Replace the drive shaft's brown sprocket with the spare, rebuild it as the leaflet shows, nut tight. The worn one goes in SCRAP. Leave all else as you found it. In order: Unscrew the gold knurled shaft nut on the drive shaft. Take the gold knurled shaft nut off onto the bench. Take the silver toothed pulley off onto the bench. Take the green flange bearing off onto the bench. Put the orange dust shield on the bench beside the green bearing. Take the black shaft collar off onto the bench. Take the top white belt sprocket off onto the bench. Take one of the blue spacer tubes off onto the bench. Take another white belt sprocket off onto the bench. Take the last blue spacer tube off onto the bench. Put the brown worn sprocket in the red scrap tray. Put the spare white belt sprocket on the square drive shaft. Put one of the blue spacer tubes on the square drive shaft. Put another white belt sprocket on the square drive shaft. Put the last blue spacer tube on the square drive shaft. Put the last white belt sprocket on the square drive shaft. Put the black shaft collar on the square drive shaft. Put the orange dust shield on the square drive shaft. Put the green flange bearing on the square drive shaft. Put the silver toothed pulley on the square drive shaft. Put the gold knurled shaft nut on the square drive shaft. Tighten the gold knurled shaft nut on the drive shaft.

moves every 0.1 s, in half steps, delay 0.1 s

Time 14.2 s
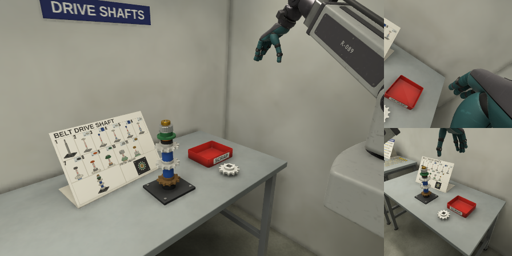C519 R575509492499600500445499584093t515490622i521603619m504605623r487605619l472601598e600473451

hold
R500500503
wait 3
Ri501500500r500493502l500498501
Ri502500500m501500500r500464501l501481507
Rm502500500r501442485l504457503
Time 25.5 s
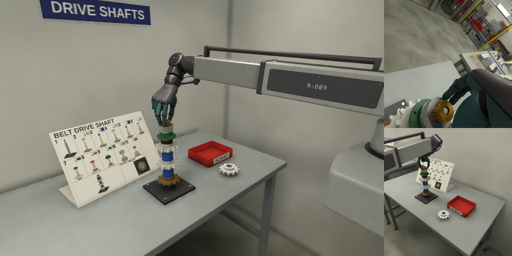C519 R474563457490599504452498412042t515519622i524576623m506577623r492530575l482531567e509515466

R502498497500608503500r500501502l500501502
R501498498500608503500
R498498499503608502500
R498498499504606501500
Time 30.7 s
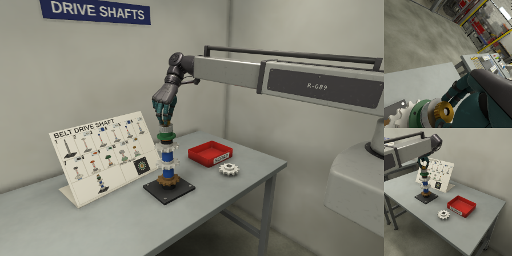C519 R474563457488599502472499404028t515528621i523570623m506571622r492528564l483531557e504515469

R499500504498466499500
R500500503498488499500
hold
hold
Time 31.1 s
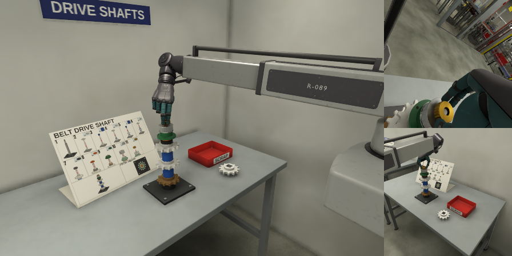C519 R474563457488599498500498400028t515528621i523570623m506571622r492528564l483531557e496515472

Rt500515496i499492499m500492498
R500502503t500505499i500497500m500497500r500500499
Rt500499500i500501500m500501500r500500501
R500502503500502500500r499500500
Rt500499500i500501500r500500499
R502500501500504500500i500501500m500501500r500500499
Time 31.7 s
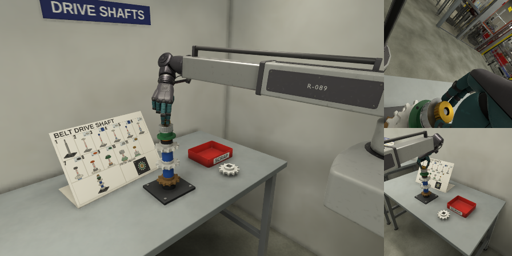C519 R474563457489599498500498400031t515526622i524572623m506573623r492528565l483531557e496515472

R502500501500520500500t500497500i500503500m500503500
R502500501500542500500
R503500500502570501500t500497500i500501500r500500501
R504498498502594501500t500497500m500499500r499501506l499501504
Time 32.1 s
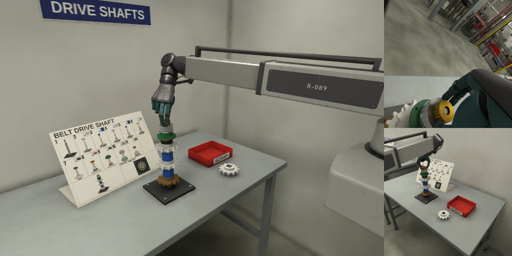C519 R474563457489599500484498401036t515524622i524574623m506575623r492528565l483531557e500515471

R504498498500604500500l499500506
R501498498502608501500t500498500i500501500m500499500l500500510
R501498498502608501500i500501500r500502508l500501507
R501498498502608501500
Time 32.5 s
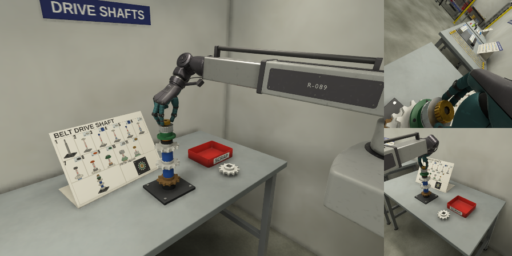C519 R474563457493599507422499437038t515521622i524574623m506575623r492529571l482531563e517515459

R500498497503608502500r500501503l500501502
R498498499503606502500r499501502l500500504
R498498499503606502500
R497498500504608501500
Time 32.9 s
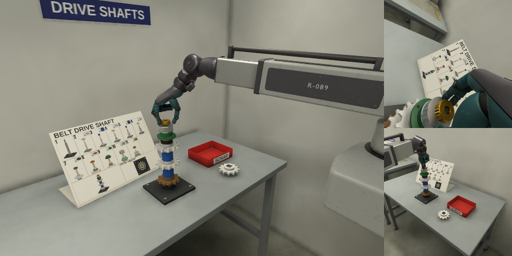C519 R474563456501600510401500511039t515521622i524575623m506575623r492531577l482532568e523516439

R494496501504608501500
R496496502504608501500
R496498502503608500500
R497498505503608500500
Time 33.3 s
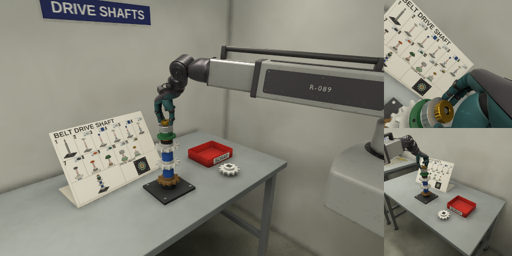C519 R474563456507599507438499579039t515521622i524575623m506575623r491532578l482532570e513516423

R497498505502608497500
R497498505502608497500
R497498505502608497500
R497498505500604497500
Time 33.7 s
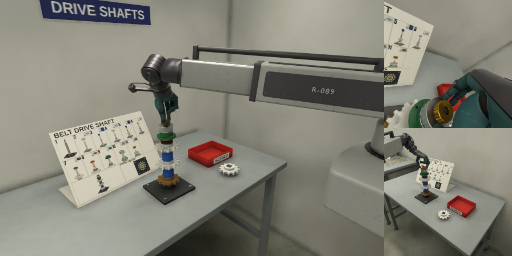C519 R473563456510599500513499599039t515521622i524575623m506575623r491532578l482532570e492515421

R499498504500584497500
R499498504500560497500
R500498503500534497500
hold
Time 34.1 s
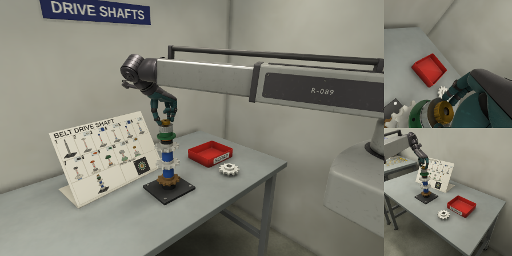C519 R473563456509599494568499574039t515521622i524575623m506575623r491532578l482532570e476515429

hold
Rt500501500i500498500m500499500
Rt500504500i500495500m500496500
Ri500495500
Rt500504500i500494500m500496500
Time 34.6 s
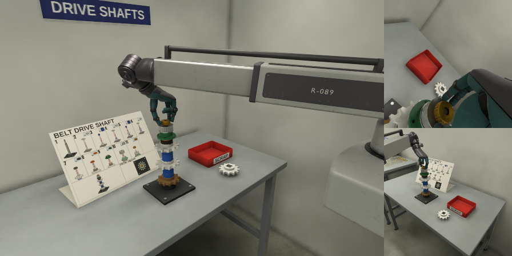C519 R473563456509599493572498570037t515522622i524573623m506574623r491532578l482532570e474515430

Rt500503500i500499500m500501500
Rt500503500m500501500
Rt500503499i499495499m500497499
Rt501511497i499489498m500492498r501499496l501500498
Rt502519494i498485497m500488497l501499496
Rt502521493i498485497m500489497r500499496l502499496
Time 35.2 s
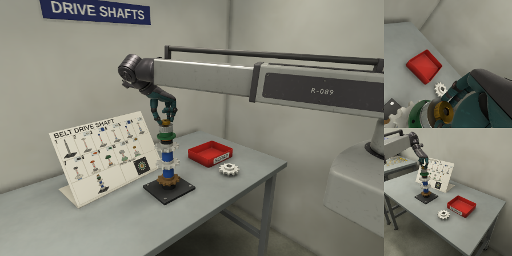C519 R473563456509599493572498570029t515526621i524570623m506571623r491531577l482532569e474515430

R502500501500496500500r500499496l502499496
R502500501500478500500r500499496l501500496
R503500500499456502500r500499496l501499496
R501500498499428502500r500499496l501499496
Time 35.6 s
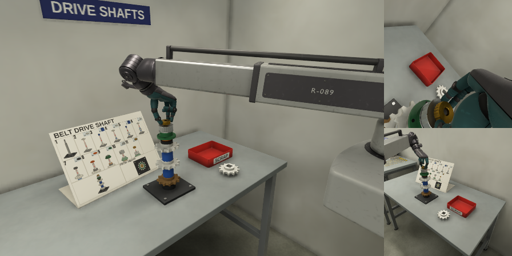C519 R473563456510599494563498577028t515526621i524569623m506570623r492530573l483531563e476515429

R502500497500406500500r500499496l501500496
R504500498500394500500
R504500498499392502500r500499496
R506500499499392502500r500499496l500500498
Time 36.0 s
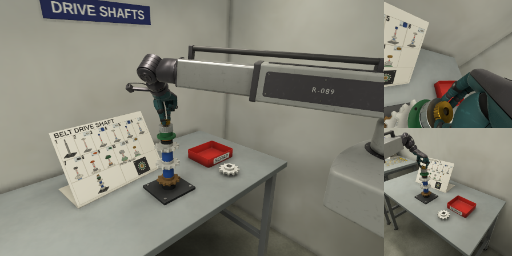C519 R473563456512599501500499600028t517526621i524569623m506570623r492529569l484531559e492515421

R506500499499392502500
R506502499499392502500
R507502500499392502500t500520493m500490497r500500497
R507502500499394502500
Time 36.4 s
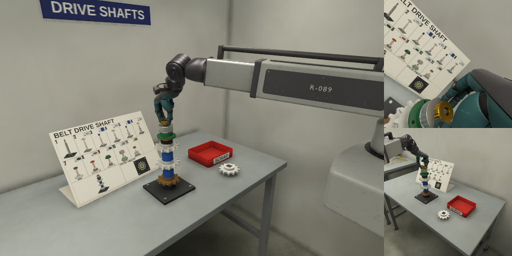C519 R473563456508599509429500570028t516527621i524570623m506570623r492528566l484530557e512515423

R508502503498394503500
R507502505496392502500
R507502505497392500500
R505502506497392500500
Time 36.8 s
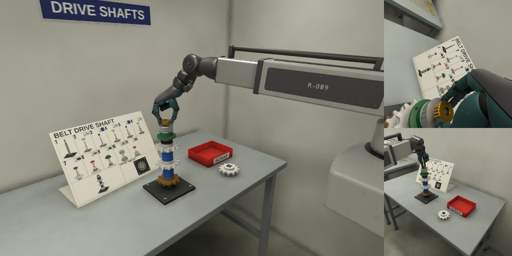C519 R474563456499599512400499499028t516527621i524570623m506570623r492528565l484530556e523515438

R505502506497392500500
R504502508496392499500
R503502507497392498500
R503500507498392499500
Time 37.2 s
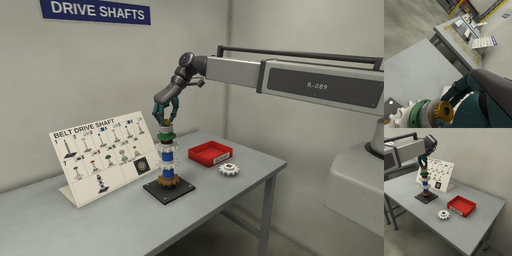C519 R474563456490599507430498428028t515527621i524570623m506570623r492528565l484530556e517515458

R501500508497396498500
R500500507497416498500
R501500506498438499500
R502500504498466499500
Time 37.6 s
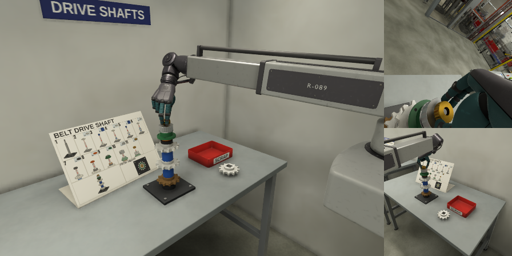C519 R474563457488599499490498400028t516527621i524570623m506570623r492528565l484530556e500515470

hold
hold
Rt500515495i499489498m500492497
Rt500505499i500496500m500497499r500500499
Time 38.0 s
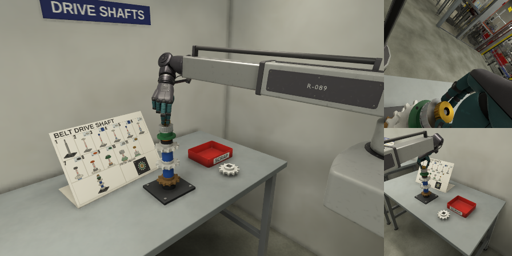C519 R474563457488599498500498400028t515527621i524570623m506570623r492528565l484530556e496515472

Rt500499500i500501500m500501500r500500501
Rr499500500
R500502503500502500500t500499500i499501500m500501500r500500499
R500502503500506500500i500501500r500500499
R502500501500520500500t500497500i500503500m500503500
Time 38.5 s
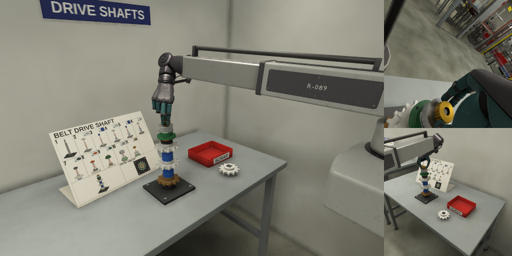C519 R474563457489599498499498400032t515525621i524572623m506572623r492528566l484530556e496515472

R502500501500540500500t500496500i500504500m500504500
R503500500500570500500
R504498498502594501500i500501500m500501500r500501504l500500505
R502498497502606501500m500499500r500501506l499500505
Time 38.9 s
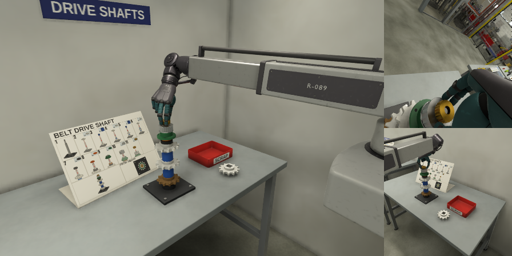C519 R474563457489599501470498405039t515522621i524576623m506576623r492528566l484530556e504515469

R501498498502608501500t500499501r500501506l499501510
R501498498502608501500r499503506l499501506
R501498498502608501500r499502505l500501507
R500498497502606501500r499502504l500501506
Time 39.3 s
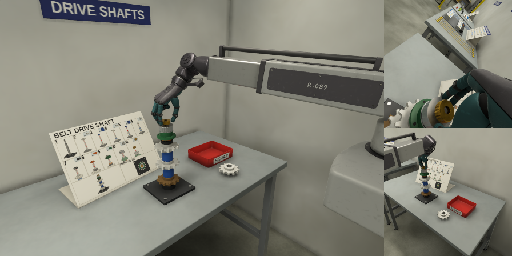C519 R474563456495599508411499454040t515520622i524575623m506575623r492529573l482531565e520515454

R498498499503606502500l500501504
R497498500504608501500r500500501
R496498499504608501500l500501502
R496498499504608501500
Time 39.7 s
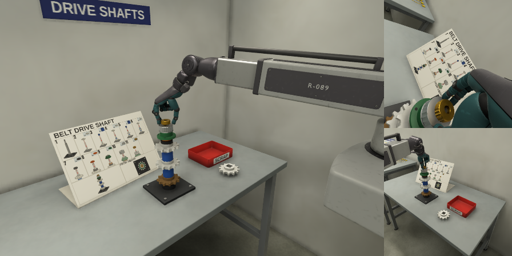C519 R474563456503600509405500531040t515520622i524575623m506575623r491532578l482532569e522515434

R496498502504608501500
R495496504503608500500
R495498504503608500500
R497498505504608498500
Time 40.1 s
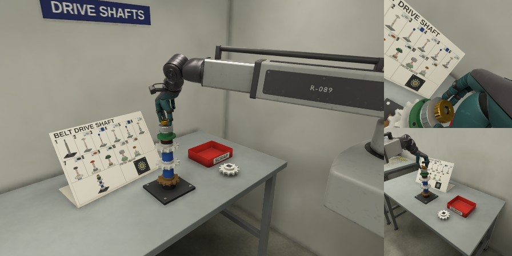C519 R473563456509600505455500589040t515520622i524575623m506575623r491531578l482532570e508515421

R497498505502606497500
R498498506500608497500
R499498504500604497500
R499498504501584496500
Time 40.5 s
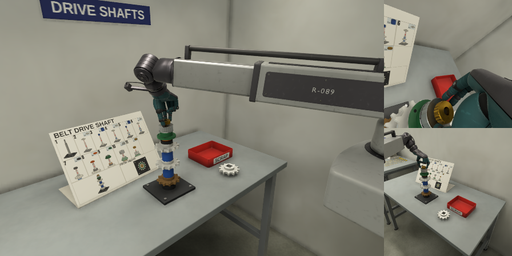C519 R473563456510599497532499595040t515520622i524575623m506575623r491531578l482532570e487515423

R499498504500562497500
R500498503500534497500
hold
hold
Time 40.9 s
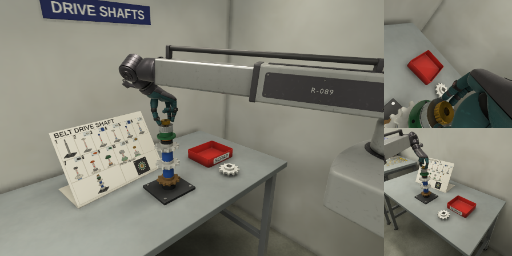C519 R473563456509599493571499570040t515520622i524575623m506575623r491531578l482532570e475515430

Rt500503500i500494500m500498500
Rt500506500i500491500m500495500
Ri500491500m500495500
Rt500505500m500495500
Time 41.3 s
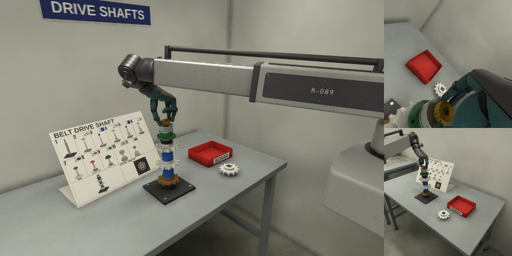C519 R473563456509599493572498570034t515523622i524571624m506573623r491531578l482532570e474515430

Rt500502499i499494499m500499499
Rt501510497i498490498m500495498r500499498l501500499
Rt502519494i498486497m500491497r500499496l501499496
Rt502524491i498484496m500489496l502499496
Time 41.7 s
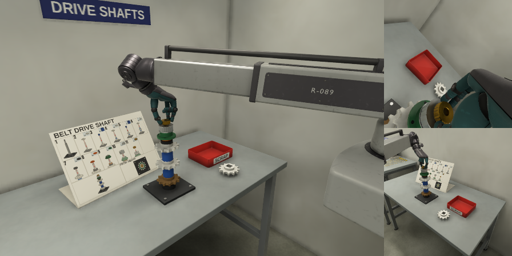C519 R473563456510599493572498570030t515525622i524569624m506571623r491531578l482532570e474515430

R500500500499496502500t502523492r500499496l502499496
R500500500499478502500r500499496l502500496
R501500498500456500500r500499496l501499496
R501500498500428500500r500499496l501499496
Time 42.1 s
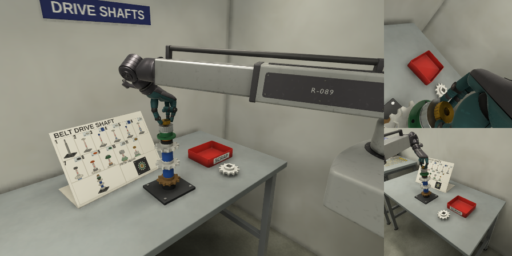C519 R473563456510599493567499574028t515526622i525568623m506570622r491530574l484531565e476515429

R502500497499404502500r500499496l500499496
R502500497499394502500
R504500498499392502500r500499496
R505500496499392502500r500499496l500501498
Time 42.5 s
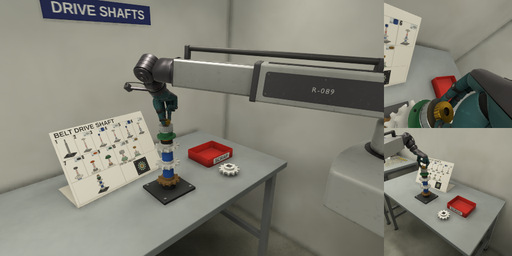C519 R473563456512599500510499599028t515526622i525568623m506570622r492529570l484530560e492515421

R507500497500392503500
R506500499500392503500i497484497r500500496
R507500500499392502500
R507502500499392502500
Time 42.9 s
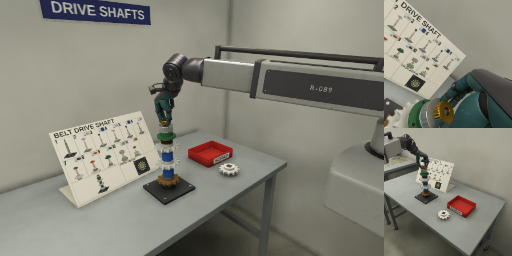C519 R473563456508599508436499577028t515527622i525568623m506570622r492528566l483531557e512515423

R508502503499392502500
R507502505497392500500
R507502505497392500500
R505502506497392500500
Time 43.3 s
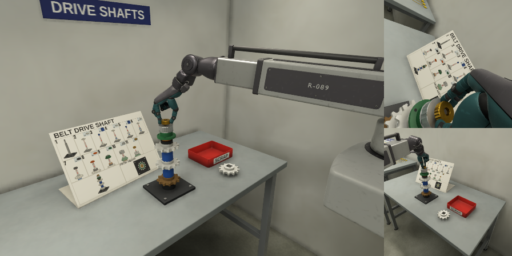C519 R474563456500599512400499509028t515527622i524569624m506571622r492528565l483531557e523515438

R505502506497392500500
R504502508497392500500
R503502507497392500500
R501500508497392498500
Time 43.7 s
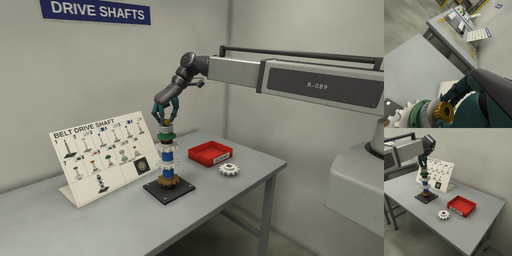C519 R474563456491599508423499436028t515527622i524568624m506571622r492528565l483531557e517515458

R501500508497396498500
R500500507498414499500
R500500507498438499500
R501500506498466499500
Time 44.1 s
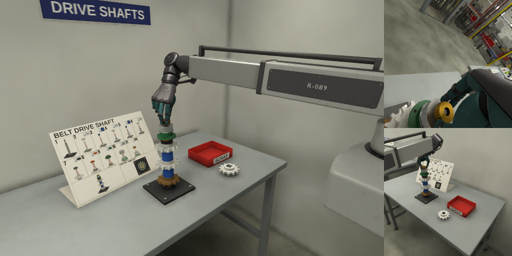C519 R474563457488599500485498401028t515527622i524568624m506570622r492528565l483531557e500515470

hold
hold
Rt502516495i498487498m500492498
Rt501506499i499496500m500497500r500500499
Rt500499500i500501500m500501500r500500501
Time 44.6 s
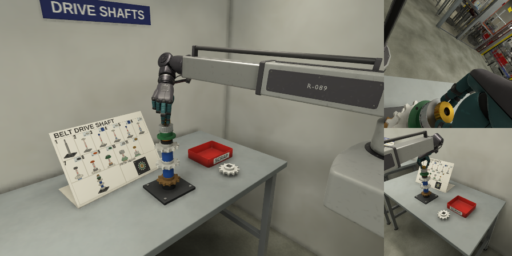C519 R474563457489599497500497400028t515526622i524569624m506571623r492528565l483531557e496515472

R500502503500502500500r499500500
Rt500499500i500501500r500500499
R500500503500504500500i500501500m500501500r500500499
R500500503500520500500t500497500i500503500m500503500
R502500501500542500500t500495500i499506499m500507500r500500503l500500503
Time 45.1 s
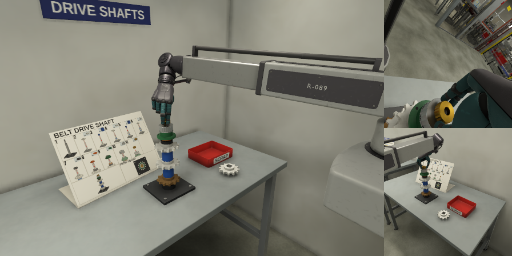C519 R474563457489599498499497400032t515525622i525571624m506573623r492528566l483531557e496515472

R503500500502570501500i499508498r500501505l499500505
R504500498502594501500i499504499m500503500r500501505l500499507
R504498498500606500500t500499500i500500499m500499500l500501508
R503498500500608500500i500497500m500498500r500501503l500501504
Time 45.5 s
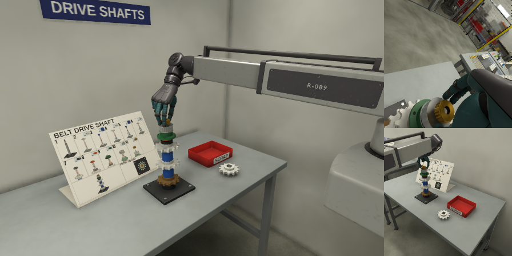C519 R474563457490599504452498412043t515520622i524578623m506579623r492529570l482530561e509515466

R501498498502608501500m500497500r500501503l500501503
R500498497503608502500r499501503l500501502
R500498497503606502500m500498500r499501503l500501502
R498498499502606501500r500501503l500501502
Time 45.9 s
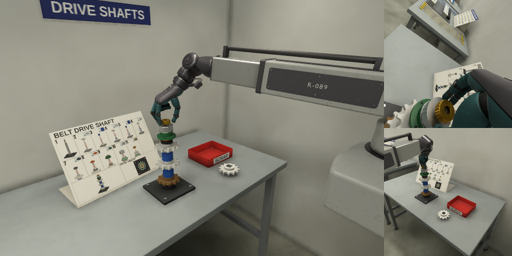C519 R474563456496600509404499473041t515520622i524575623m506576623r492530575l482531566e522515449

R498498499503608500500r500501502l500501502
R497498500504608501500l500501502
R497498500504606501500l500500503
R496498502503608500500
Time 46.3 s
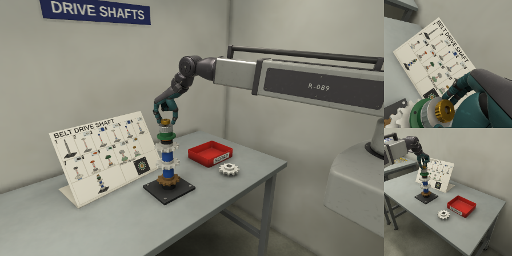C519 R474563456505600509413500549040t515520622i524575623m506575623r491531578l482532568e520515430

R495498504504608498500l500500501
R495498504504608498500l500500501
R497498505504608498500
R497498505502608497500
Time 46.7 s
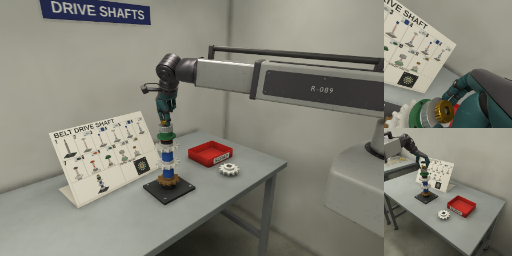C519 R473563456510599503473500596040t515520622i524575623m506575623r491531578l482532570e503515420

R497498505501608498500
R498498503500604497500
R499498504500584497500
R499498504500560497500
